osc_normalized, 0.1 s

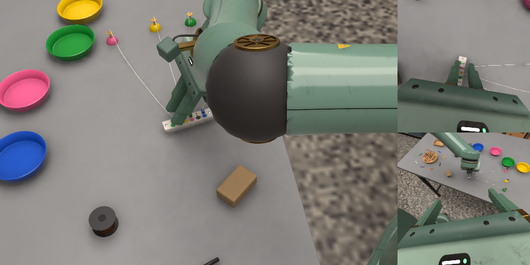R 402 -2 288, 31 69 -65, 95 -28 15, 110. L 582 269 33, 31 42 -85, 80 -60 0, 20. Camera 224 652 623, 40 -48 -78, -82 -57 -7

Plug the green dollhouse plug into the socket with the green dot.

[0.000, 0.000, 0.000, 0.000, 0.000, 0.000, -1.00, -0.015, -0.021, 0.016, 0.000, 0.000, 0.000, 0.64]
